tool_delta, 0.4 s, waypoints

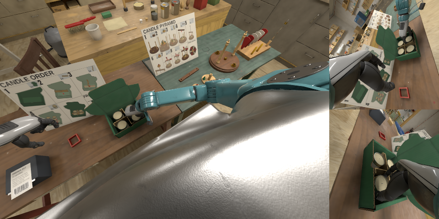R -167 600 266, 0 99 14, -100 0 4, 32, tips 15 14 124, 16 78 125, 6 45 62. L -417 396 106, -13 99 5, -34 0 -94, 35, tips 15 -12 124, 15 -80 126, 6 -44 74. Base. Camera 649, 0 89 46, 100 0 0

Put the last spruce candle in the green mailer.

R500500500500500500503t499498500i500503500m500500500 L500500500500500500499t500500500i500500500m500501499
